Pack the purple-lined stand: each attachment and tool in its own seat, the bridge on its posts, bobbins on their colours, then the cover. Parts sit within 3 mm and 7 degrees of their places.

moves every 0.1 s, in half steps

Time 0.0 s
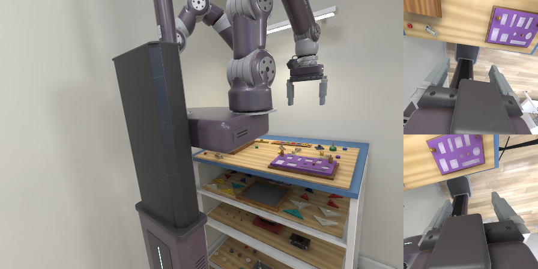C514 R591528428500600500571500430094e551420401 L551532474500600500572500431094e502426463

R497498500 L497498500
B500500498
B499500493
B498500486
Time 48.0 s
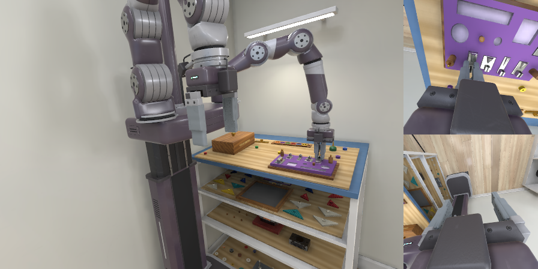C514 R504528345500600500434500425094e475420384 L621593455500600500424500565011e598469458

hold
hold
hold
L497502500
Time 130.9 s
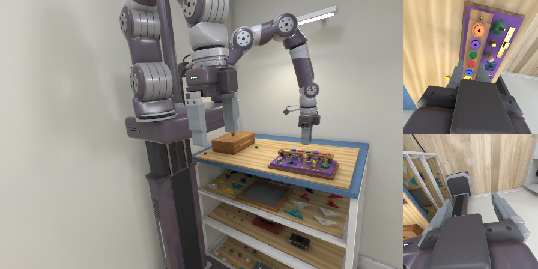C514 R504528345500600500434500425094e474421384 L608575464498600503435501424048e585453464

L412474591509500508500
L410486593509502511500
L410494596509502511500
L408498598510500510500
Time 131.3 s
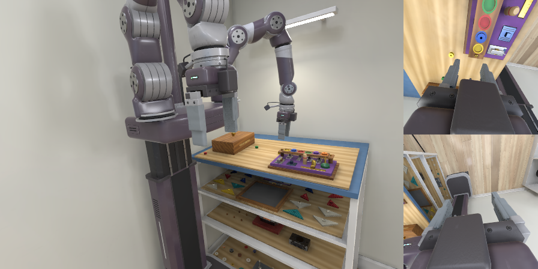C514 R504528345500600500434500425094e474421384 L590572484492599508434500424050e578447476

L407500596510500510500
L406498598512500511500
L406498598512500511500
L406498598512502511500
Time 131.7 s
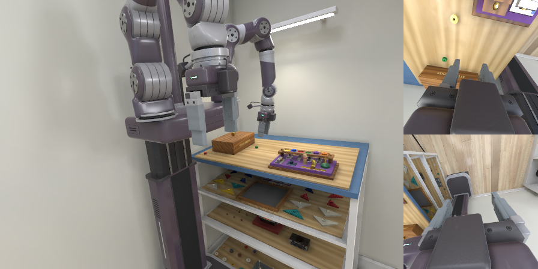C514 R504528345500600500434500425094e474421384 L570572504485598514434501425050e568447488

L408498598512502511500
L410496596513500512500
L407496596513500512500
L408496595510500512500
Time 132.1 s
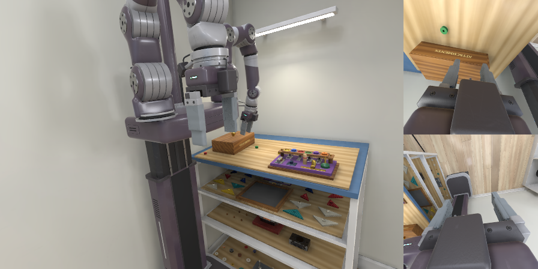C514 R504528345500600500434500425094e474421384 L551572523478596520434501425050e554449499

L408496598510500512500
L410496596512502511500
L408496598512502511500
L408496595512500511500
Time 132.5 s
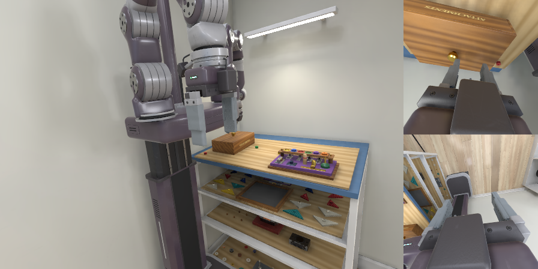C514 R504527345500600500434500425094e474421384 L532572543472593526433501426050e542451508

L410496593510500510500
L415498588507500510500
L425502580506500508500
L445514558506500505500
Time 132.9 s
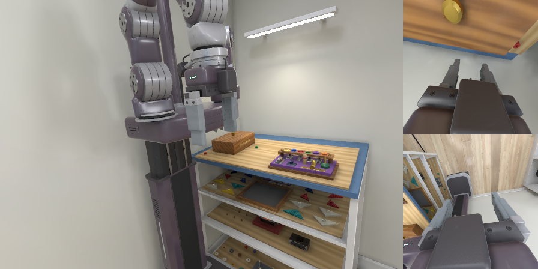C514 R504527345500600500434500425094e474421384 L517572559468590529433500426050e532455517

L466524536504502504500
L485518516
L496506504503500503500
hold
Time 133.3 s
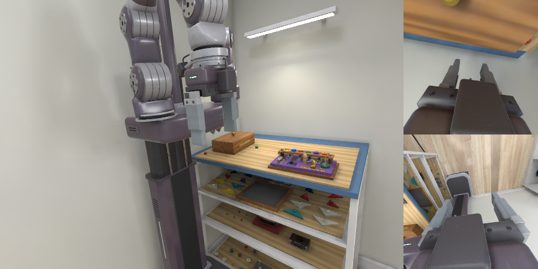C514 R504527345500600500434500425094e474421384 L513576564466589531433500426050e530460520

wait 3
L500500500
hold
L501500499
L501498499
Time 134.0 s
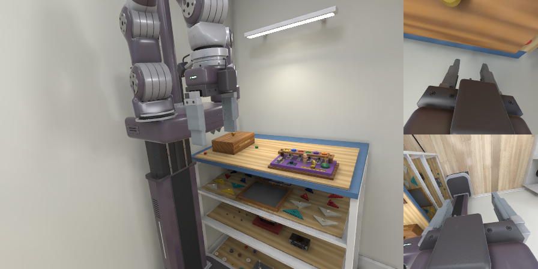C514 R504527345500600500434500425094e474421384 L513576564466589531433500426050e530460520

hold
hold
B500496500
B502485500
B504469500
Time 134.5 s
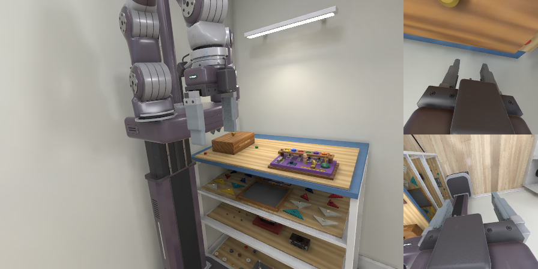C514 R503527344500600500434500425094e473421382 L512577563466589531433500426050e529460518

B505455499
B506447499
B507443499
B506446499
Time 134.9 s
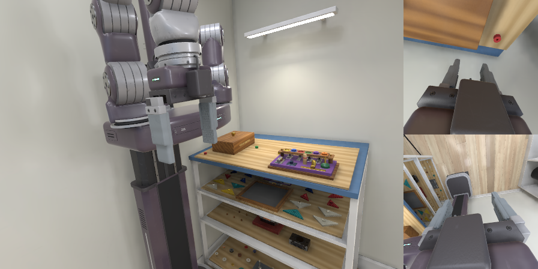C514 R490528325500600500434500425094e461421364 L500576544467589531433501426050e517460500

B505457499
B504470499
B502487500
hold
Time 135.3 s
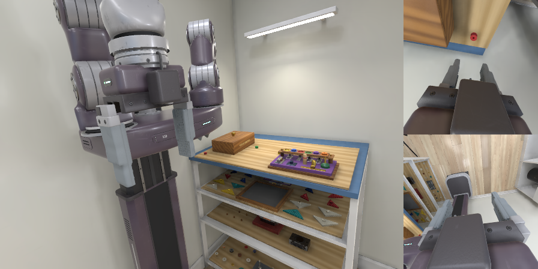C514 R482528313500600501434501425094e453421354 L492576532467589531432501426050e510460489

hold
hold
hold
hold
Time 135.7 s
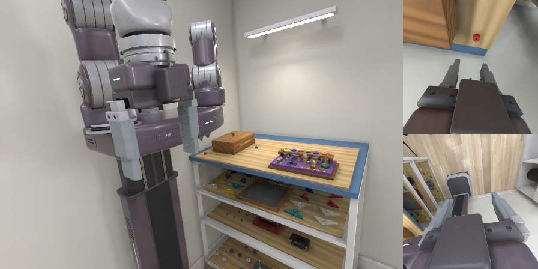C514 R483527315500600500434500425094e454421354 L493576534466589531433500426050e510460489

hold
hold
hold
L501530499
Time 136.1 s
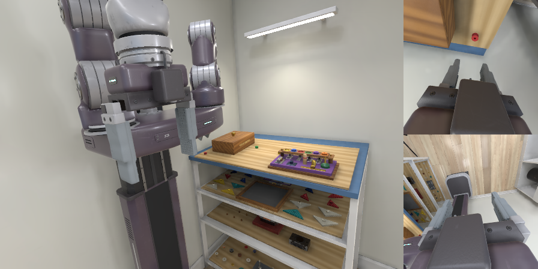C514 R483527314500600500434500425094e453421354 L493576533466589531433500426050e510460489

L498556496
L498566496500500500500
L500556497
L500536497
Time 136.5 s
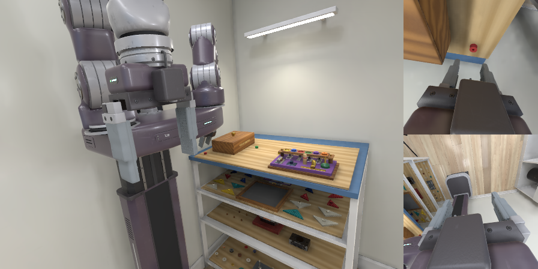C514 R483527314500600500434500425094e453421354 L493588533466589530433500426050e510471492

L500514497
hold
hold
hold
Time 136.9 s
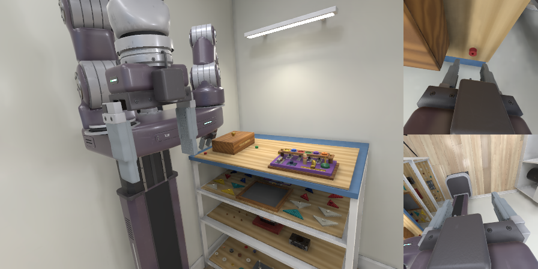C514 R483527314500600500434500425094e453421354 L493590533466589531433500426050e510473492

hold
L501518499500500500486
L500536497
L500540497
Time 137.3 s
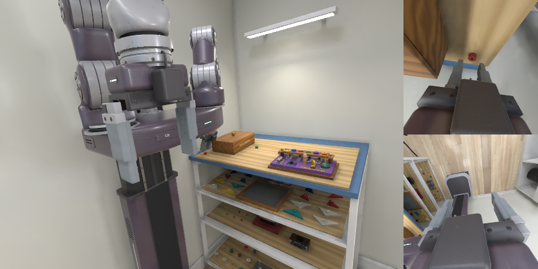C514 R483527314500600500434500425094e453421354 L493595532466589531433500426036e510477493

L499532499
L500518500
hold
hold
L500498497500500500478
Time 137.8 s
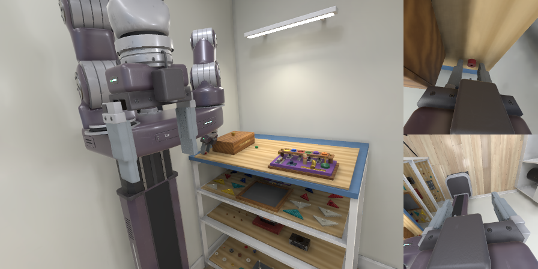C514 R483527314500600500434500425094e453421354 L493599533466589531433500426036e510481493

L500498497
hold
hold
hold
hold
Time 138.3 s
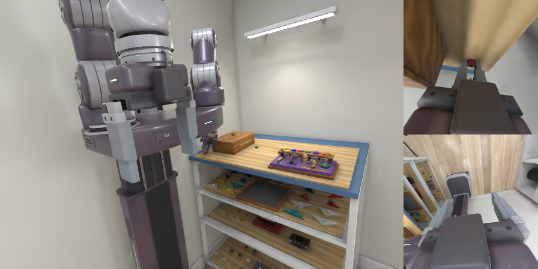C514 R483527314500600500434500425094e453421354 L493599532466589531433500426019e510481493

hold
hold
L504474496
L514450491
L539432476500504500500
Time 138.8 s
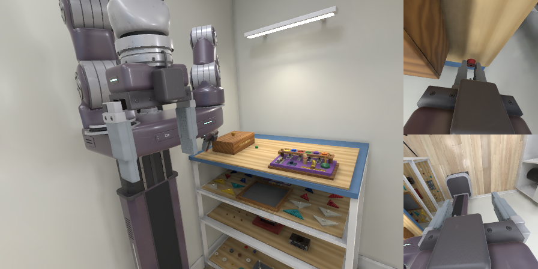C514 R483527315500600500434500425094e453421354 L495592531466589531433500426019e511476492

L562430460499506499500
L586436446499506499500
L597452440499506499500
L604466436499508499500
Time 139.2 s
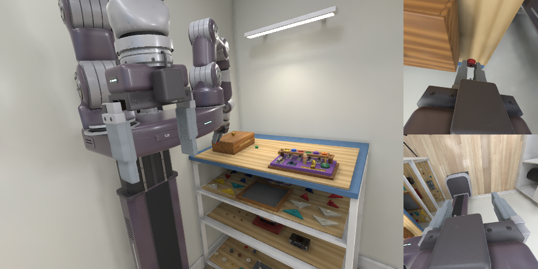C514 R483528314500600500434500425094e453421354 L513580521468589533429500430019e521463484

L605478434499510499500
L608488434499510499500
L610494433499510499500
L610498433499510499500
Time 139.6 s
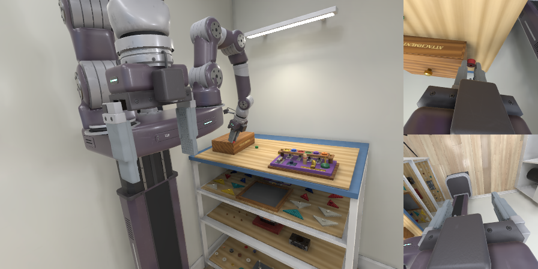C514 R483527314500600500434500425094e453421354 L535578507470589535424500435019e536460474

L610500433499510499500
L610500433499510499500
L610500433499510499500
L610498433499510499500
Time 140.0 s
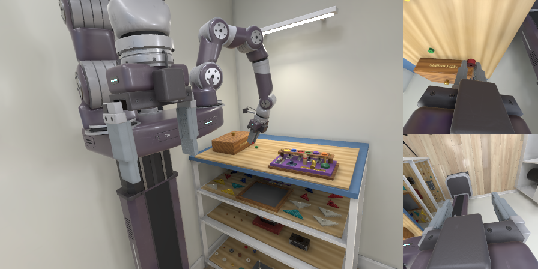C514 R483528314500600500434500425094e453421354 L558578494473589537420500440019e551461464

L610498433499510499500
L608500431499510499500
L607500433499508499500
L610498433499508499500
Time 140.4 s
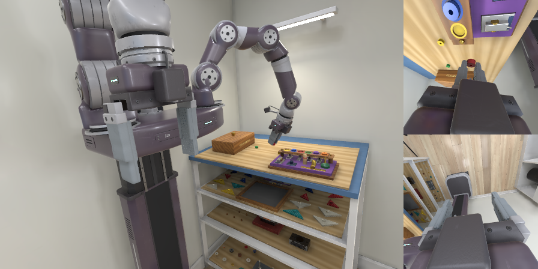C514 R483528314500600500434500425094e453421354 L581578481475589539416500445019e563464453

L605498434499508499500
L596498439499508499500
L585498448499506499500
L567498458499504499500
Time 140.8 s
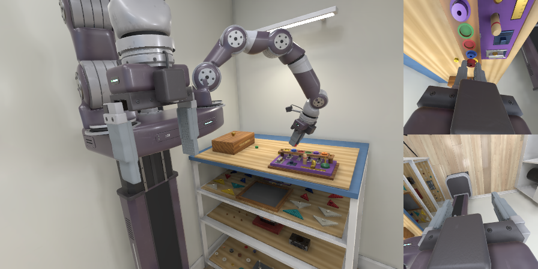C514 R483528314500600500434500425094e453421354 L600578469476589540414500449019e571470444

L547498470
L525500482499502499500
L508500494
hold
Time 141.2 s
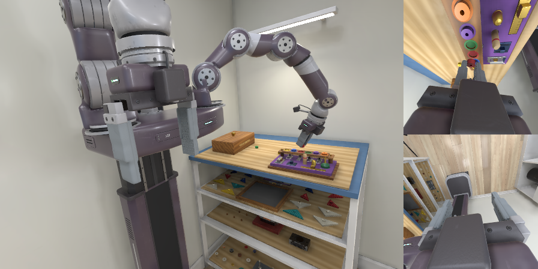C514 R483528314500600500434500425094e453421354 L605578466477589540413500450019e573474442

hold
hold
hold
hold
hold
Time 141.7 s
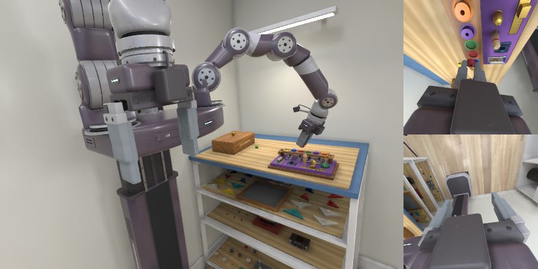C514 R483528314500600500434500425094e453421354 L605578466477589540413500450019e573474442

L494496500
hold
hold
hold
